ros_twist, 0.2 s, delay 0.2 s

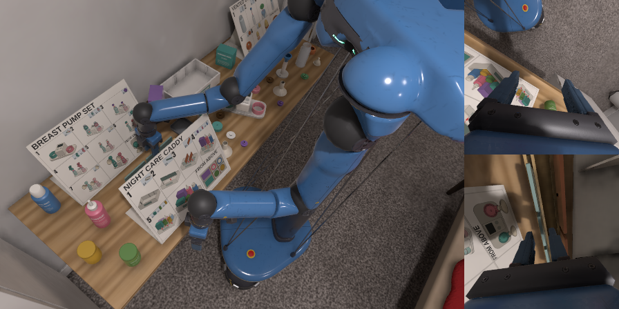R 565 -121 92, 0 0 -100, -77 64 0, 30. L 374 261 183, 0 0 -100, 25 97 0, 84. Base. Camera 394 578 1131, -12 -54 -83, -99 7 10

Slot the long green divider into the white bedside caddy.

right_twist: {linear: {x: 0.009, y: 0.009, z: -0.079}, angular: {x: 0.00, y: 0.00, z: 0.00}}
right_gripper: {position: 0.030}
left_twist: {linear: {x: 0.000, y: 0.000, z: 0.000}, angular: {x: 0.00, y: 0.00, z: 0.00}}
left_gripper: {position: 0.084}
cmd_vel: {linear: {x: 0.000, y: 0.000}, angular: {z: 0.00}}
